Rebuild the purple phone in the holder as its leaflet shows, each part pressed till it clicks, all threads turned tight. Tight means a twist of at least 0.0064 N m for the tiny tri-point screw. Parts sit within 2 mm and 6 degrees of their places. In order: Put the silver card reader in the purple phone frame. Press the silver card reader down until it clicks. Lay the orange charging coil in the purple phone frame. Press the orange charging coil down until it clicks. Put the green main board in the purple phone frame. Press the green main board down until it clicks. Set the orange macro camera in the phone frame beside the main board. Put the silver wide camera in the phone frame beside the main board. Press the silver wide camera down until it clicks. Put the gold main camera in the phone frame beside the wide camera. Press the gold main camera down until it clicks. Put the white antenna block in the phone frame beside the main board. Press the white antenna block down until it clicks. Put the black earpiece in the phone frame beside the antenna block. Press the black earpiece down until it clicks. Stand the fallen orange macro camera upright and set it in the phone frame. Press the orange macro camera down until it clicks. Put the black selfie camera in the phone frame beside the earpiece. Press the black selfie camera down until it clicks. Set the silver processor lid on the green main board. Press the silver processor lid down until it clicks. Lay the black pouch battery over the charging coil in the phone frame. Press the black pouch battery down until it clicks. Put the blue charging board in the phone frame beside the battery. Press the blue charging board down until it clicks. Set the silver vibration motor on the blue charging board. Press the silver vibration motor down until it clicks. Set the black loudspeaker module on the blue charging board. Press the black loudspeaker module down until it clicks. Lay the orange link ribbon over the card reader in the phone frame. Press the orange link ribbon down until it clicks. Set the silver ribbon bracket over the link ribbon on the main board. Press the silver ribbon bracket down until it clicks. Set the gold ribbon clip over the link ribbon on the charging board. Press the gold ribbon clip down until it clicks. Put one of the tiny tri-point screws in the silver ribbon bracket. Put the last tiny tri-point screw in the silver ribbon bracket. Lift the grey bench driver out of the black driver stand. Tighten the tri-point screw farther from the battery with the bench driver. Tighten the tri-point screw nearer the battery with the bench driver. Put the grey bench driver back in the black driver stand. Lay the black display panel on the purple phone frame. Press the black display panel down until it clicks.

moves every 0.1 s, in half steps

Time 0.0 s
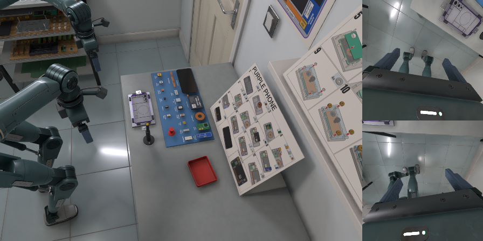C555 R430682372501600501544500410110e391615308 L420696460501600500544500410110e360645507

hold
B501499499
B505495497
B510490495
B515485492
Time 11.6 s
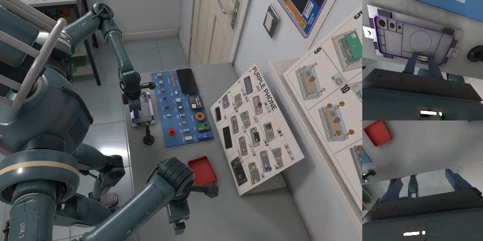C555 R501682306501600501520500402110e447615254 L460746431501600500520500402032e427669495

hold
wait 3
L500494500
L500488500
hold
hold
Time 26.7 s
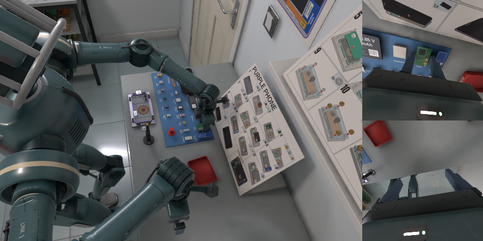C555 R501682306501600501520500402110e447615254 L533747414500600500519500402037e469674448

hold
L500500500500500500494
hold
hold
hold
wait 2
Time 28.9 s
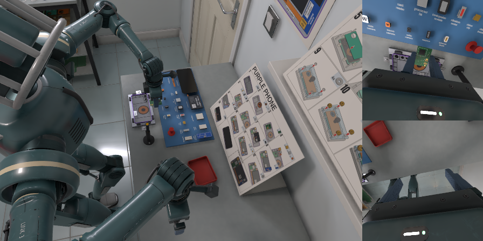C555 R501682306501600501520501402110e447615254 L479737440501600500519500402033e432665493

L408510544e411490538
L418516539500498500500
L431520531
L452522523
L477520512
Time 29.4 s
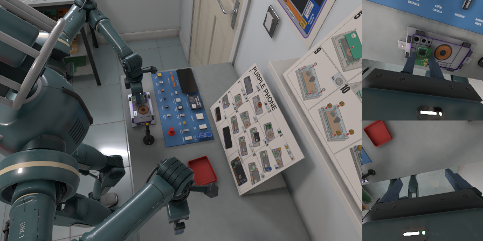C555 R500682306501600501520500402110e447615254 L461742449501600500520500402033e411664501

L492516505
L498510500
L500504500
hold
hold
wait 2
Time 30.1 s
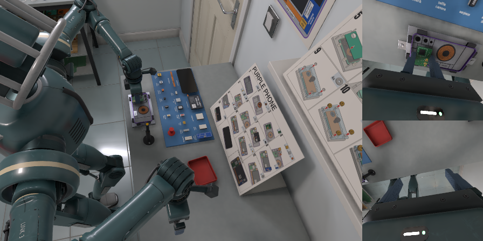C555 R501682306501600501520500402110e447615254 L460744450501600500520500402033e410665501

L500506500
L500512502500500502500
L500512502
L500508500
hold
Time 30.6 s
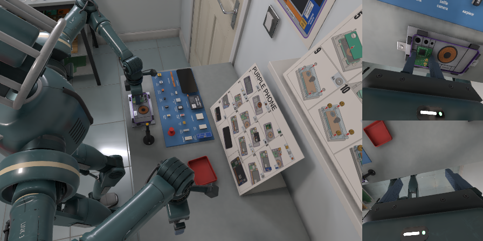C555 R501682306501600501520500402110e447615254 L461746450500600500520500402033e411666500

L500500500500500500505
hold
hold
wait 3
L502494500
L500490500
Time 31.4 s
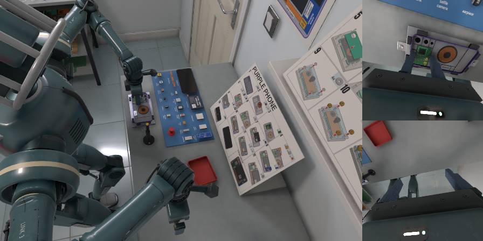C555 R501682306501600501520500402110e447615254 L461746450500600500520500402038e411666500

L494492499
L488496497
hold
hold
hold
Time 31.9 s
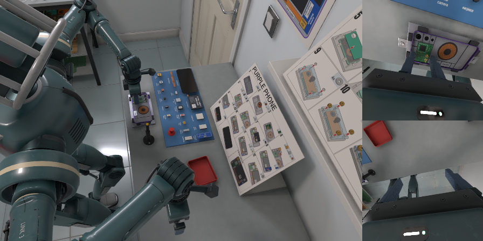C555 R501682306501600501520500402110e447615254 L459744449500600500520500402038e410665501

L500500500500500500462
hold
hold
hold
hold
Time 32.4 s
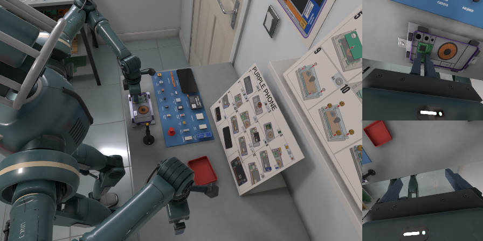C555 R501682306501600501520500402110e447615254 L459744449500600500520500402005e410665501

hold
hold
hold
L500502500
L500506500
L500512500
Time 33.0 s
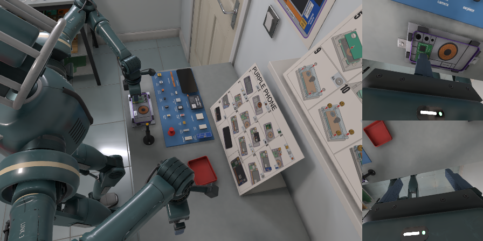C555 R501682306501600501520500402110e447615254 L459745449500600500520500402000e410666501

L500516500
L498518500
L498526500
L498530500
L498530500
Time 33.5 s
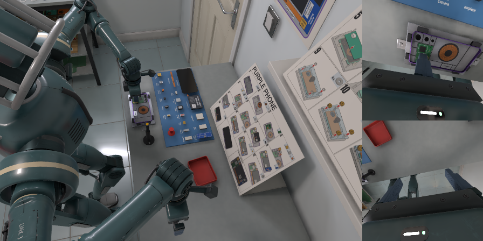C555 R500682306501600501520501402110e447615254 L459746449501600501520501402000e410666501

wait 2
L498520500
L498506500
L504484504
L515460508500500500510
L536450518500502500508
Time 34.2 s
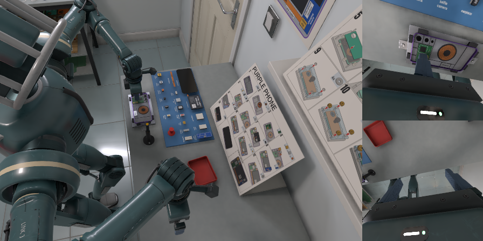C555 R501682306501600501520500402110e447615254 L461742450500600501520500402000e410665501

L557460530500502500513
L579476540498500500500e534484494
L589492545498500500510
L585500545
L572506539
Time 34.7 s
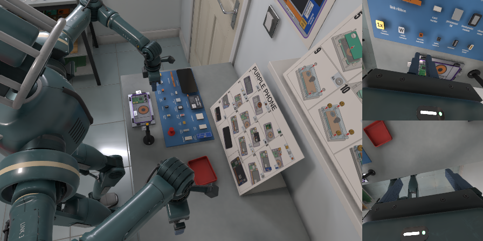C555 R501682306501600501520500402110e447615254 L481736461500600499519499402017e419663499

L549510527
L526514513
L511512505
L502508502
hold
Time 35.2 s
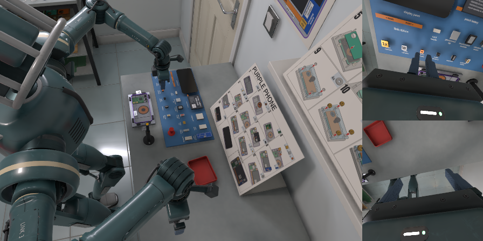C555 R501682306501600501520500402110e447615254 L489739465500600500519500402017e424664497

hold
L500502500
hold
hold
hold
L500508500
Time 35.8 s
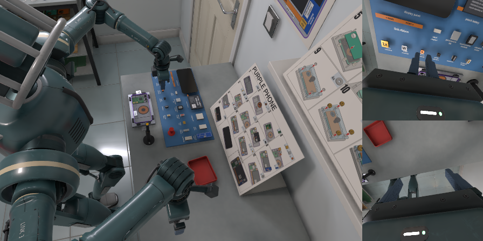C555 R501682306501600501520500402110e447615254 L489739465500600500519500402017e424664497

L500518502
L500524504
L500524502
L502520500
L500516500
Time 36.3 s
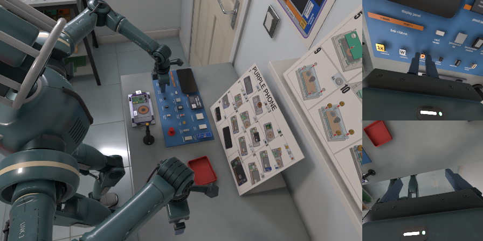C555 R501682306501600501520500402110e447615254 L489745465500600500519500402017e425666496

L500508500
hold
hold
L500500500500498500492
hold
hold
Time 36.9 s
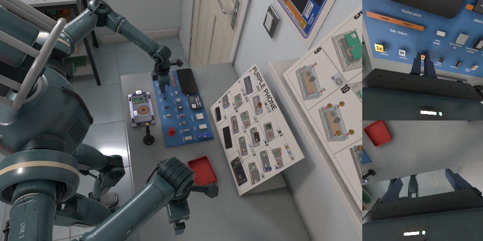C555 R501682306501600501520500402110e447615254 L489746465500600500520500402009e425666496

hold
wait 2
L500492500
L500484498
L491472491
L478464480
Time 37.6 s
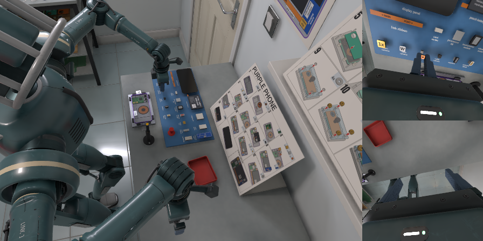C555 R501682306501600501520500402110e447615254 L487741464500600500520500402009e424665497

L458466460
L440478444
L436498442
L440516446e492498503
L460524462500502500500e500502500
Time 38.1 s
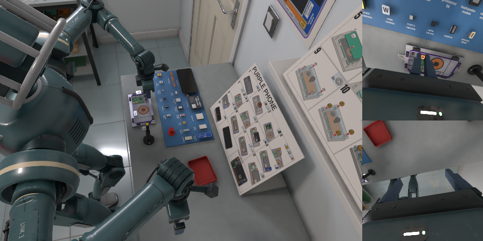C555 R500682306501600501520500402110e447615254 L472740450500600500520500402009e419664499

L480524480
L489520491
L498510498
L500504500
hold
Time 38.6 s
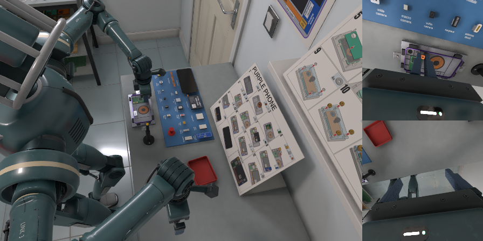C555 R501682306501600501520500402110e447615254 L470743448500600500519500402009e419665499

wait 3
L500508500
L498514500
L498512500
L500506502
hold
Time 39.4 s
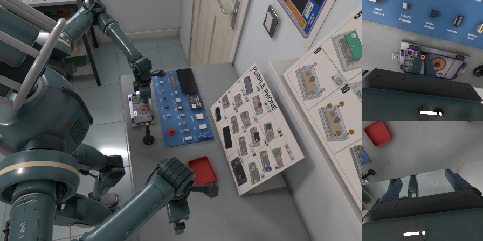C555 R501682306501600501520500402110e447615254 L470746448500600500519500402009e419666498

L500502500500500500505
hold
hold
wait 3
L500496500
L500492500
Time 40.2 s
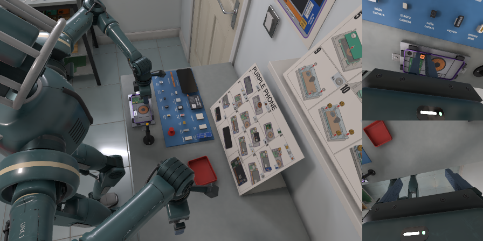C555 R501682306501600501520500402110e447615254 L470746448500600500520500402014e419666498

L500492500
L500496500500500500486
L500500500
L500504500
L500510500
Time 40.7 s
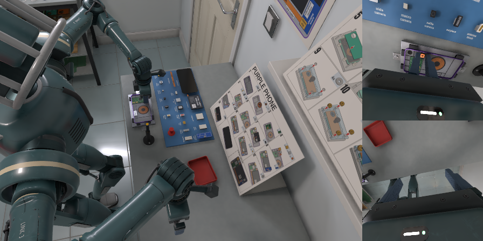C555 R501682306501600501520500402110e447615254 L470745448500600500519500402014e419666498

L500516500
L500520500
L498526498
L498526498
hold
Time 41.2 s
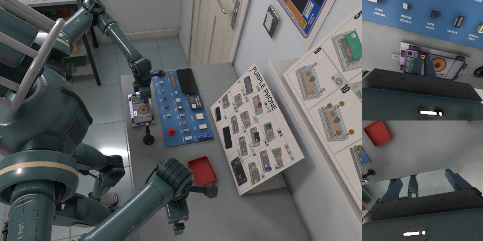C555 R500682306501600501520501402110e447615254 L470746448501600501520501402008e419666498

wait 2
L498518498
L498506500
L503482506
L510460517500500500509
L522452538500500500500
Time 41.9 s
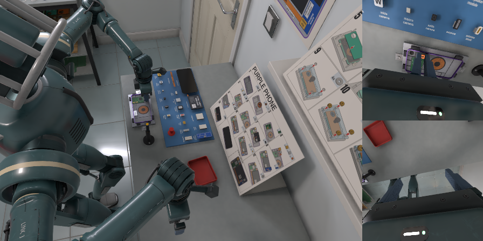C555 R501682306501600501520500402110e447615254 L471742450501600500520500402008e418665499

L534462559500500500510
L544480578500500500507
L547494586500500502503
L547500582
L542504570
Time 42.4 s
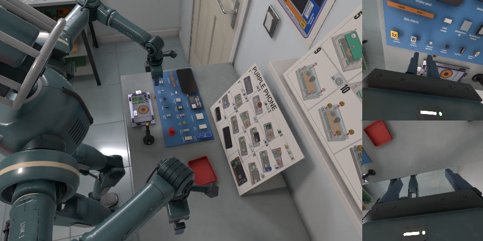C555 R501682306501600501520500402110e447615254 L482736470500600500520500402021e416663500

L527510547500500498500
L513514525
L505512510
L502510502
hold
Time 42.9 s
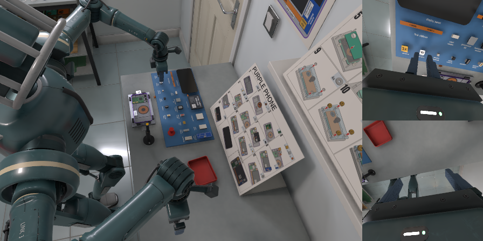C555 R501682306501600501520500402110e447615254 L487739477500600500519499402021e417664499

hold
hold
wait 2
L500508502
L498516502e502496500
L498522500
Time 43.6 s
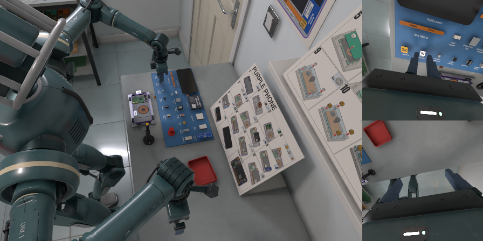C555 R501682306501600501520500402110e447615254 L486741477500600500520500402021e418664499

L500522500
L498522500
L500516500
hold
hold
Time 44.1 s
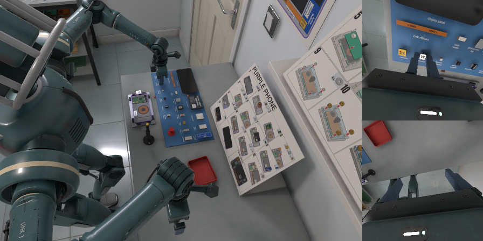C555 R501682306501600501520500402110e447615254 L486746477500600500520500402021e419665499

L500500500500500500490
hold
hold
hold
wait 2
L500494500
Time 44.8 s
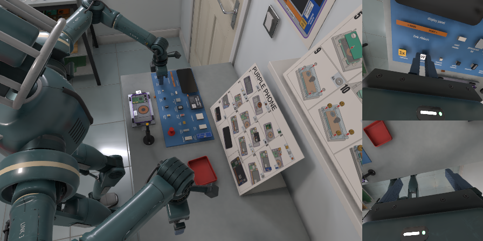C555 R501682306501600501520500402110e447615254 L486746477500600500520500402013e419665499

L500486498
L495474490
L488466481
L474466461
L462474442
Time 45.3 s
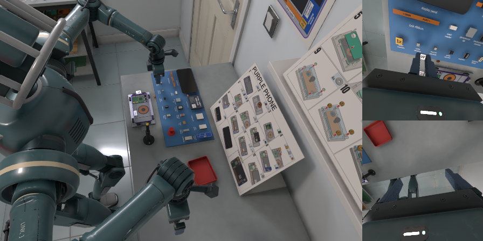C555 R501682306501600501520500402110e447615254 L482738471501600500520500402013e416663500

L454488426
L452500423
L454512430
L462520442
L476524462
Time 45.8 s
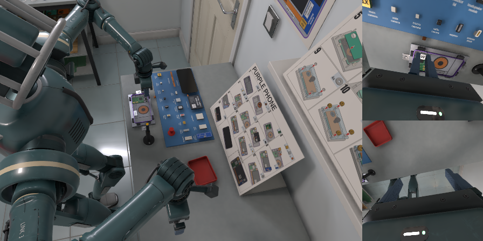C555 R501682306501600501520500402110e447615254 L470740453501600500519500402013e415664500

L490522483
L495516494
L500510498
hold
hold
hold
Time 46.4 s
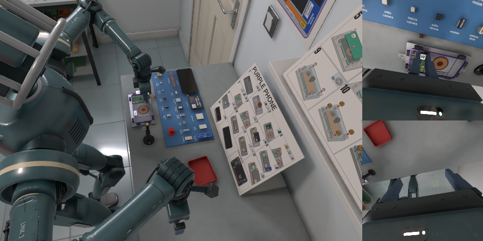C555 R501682306501600501520500402110e447615254 L469743451500600500520500402013e416665499

L500500502
L500500502502500500500
L500500500
hold
hold
L498506502
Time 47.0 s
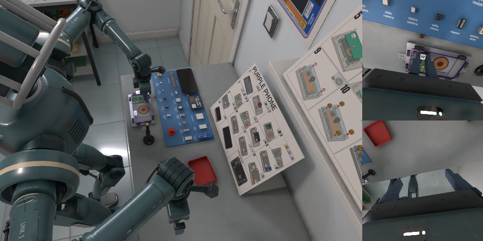C555 R501682306501600501520500402110e447615254 L470743452500600501520500402013e416665499

L498512502
L498510502
L500506500
L500504500502500500500
L500502500502500500505
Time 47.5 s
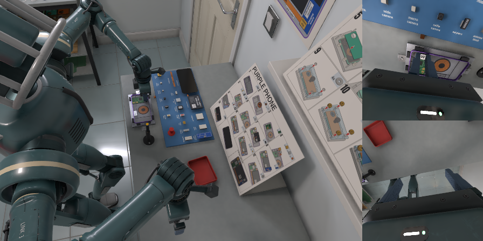C555 R501682306501600501520500402110e447615254 L469745452500600501520501402013e416666499

hold
hold
hold
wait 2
L500494500
L500490500
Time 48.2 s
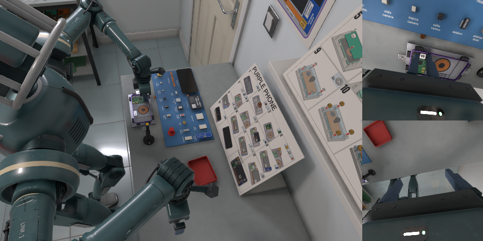C555 R501682306501600501520500402110e447615254 L469745452500600501520501402018e416666499

hold
L498500500500500500482
hold
L500504500
L500510500
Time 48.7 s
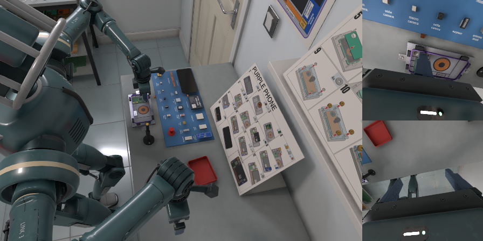C555 R501682306501600501520500402110e447615254 L469745452501600501520501402000e416666499

L500516500
L500522500
L500528500e510504497
L500530500
hold
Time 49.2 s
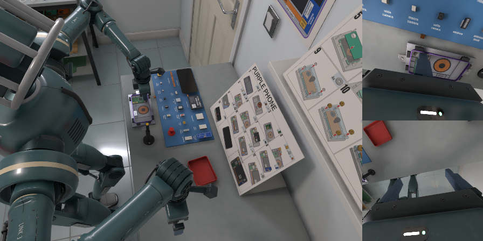C555 R500682306501600501520501402110e447615254 L469745452501600502520502402000e417666499

hold
hold
L498520500
L498510502
L501488506
L506466515498500500510
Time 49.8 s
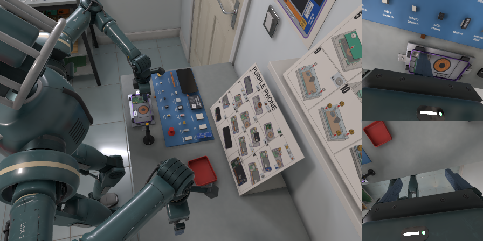C555 R501682306501600501520500402110e447615254 L469745452500600501520501402000e416665499

L516454535498500500508
L522462556500500500510
L530476575
L535490587500500500511
L538498591
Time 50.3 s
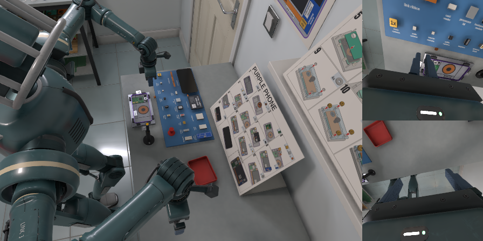C555 R501682306501600501520500402110e447615254 L475736466500600501520500402013e411662501

L536500591500500500507
L531502581
L527506568
L517510544500500500500
L508514521
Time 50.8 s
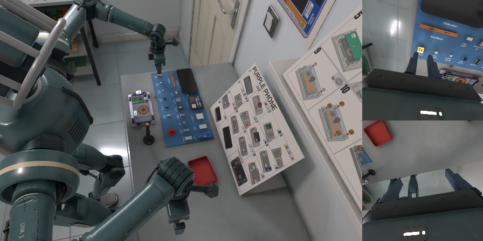C555 R501682306501600501520500402110e447615254 L484737489500600500520500402024e412663501

L503512508
L500508502e504496500
L500504500
hold
hold
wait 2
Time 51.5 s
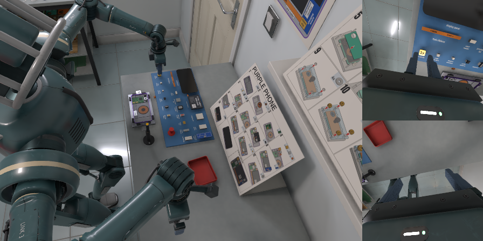C555 R501682306501600501520500402110e447615254 L484739490500600500520500402024e413662500

L500510500500500498500
L500520502
L500524502
L500524500
L500520500
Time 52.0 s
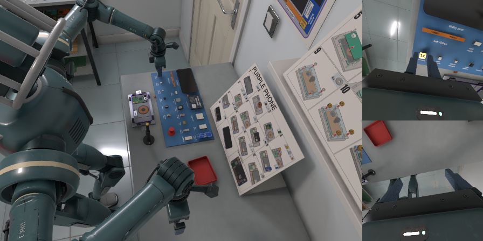C555 R501682306501600501520500402110e447615254 L484744490501600500520500402024e414664500

L500514500
L500508500
hold
hold
L500500500500500500490
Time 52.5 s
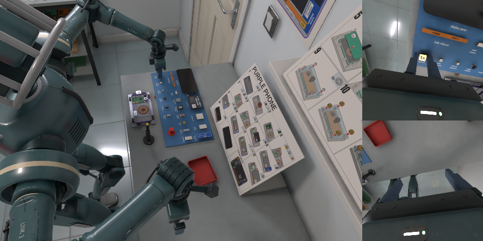C555 R501682306501600501520500402110e447615254 L484746490501600500520500402024e414664500

hold
hold
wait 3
L500492500
L500484498
L495472488
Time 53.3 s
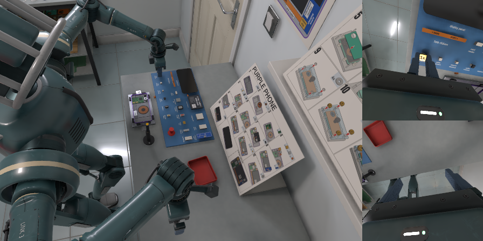C555 R501682306501600501520500402110e447615254 L484744490501600500520500402016e414664500

L487466471
L476468446
L466476425
L458488410
L456498406502500502500
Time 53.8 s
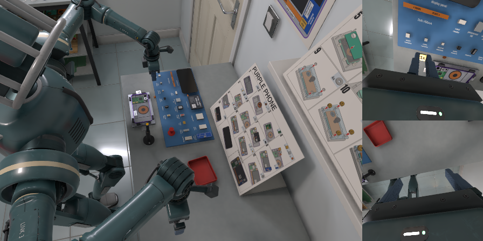C555 R501682306501600501520500402110e447615254 L478737476501600500520500402016e409662501

L459510412
L466520425e520502496
L476524448
L489522473
L495518488
